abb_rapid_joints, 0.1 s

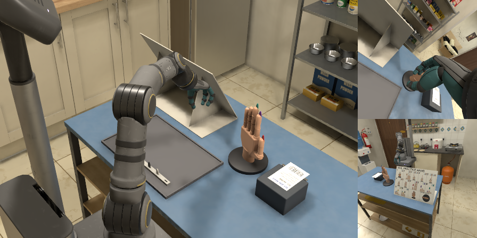R joints -40 19 -6 90 -32 47 60, 512 242 238, 1 0 -100, 99 -14 1, 28, tips 16 21 105, 18 57 106, 4 68 106. Torso joints 574. Base. Camera -349 -677 1111, 52 61 -59, 76 -65 0
MoveAbsJ [-40.3,18.8,-6.1,90.0,-31.9,46.9,60.4], vmax, fine, tool0;
g_MoveTo 28.4;
Set_thumb [16.3,21.5,104.5];
Set_index [17.5,57.1,105.7];
Set_middle [3.6,67.9,105.5];
Set_torso [574.5];
Set_base [0.0,0.0,0.0];

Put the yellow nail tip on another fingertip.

MoveAbsJ [-47.9,19.7,-5.0,94.8,-37.0,46.1,71.4], vmax, fine, tool0;
g_MoveTo 28.8;
Set_thumb [16.5,22.1,104.5];
Set_index [17.5,57.4,105.7];
Set_middle [3.6,68.1,105.6];
Set_base [0.0,-0.1,0.0];
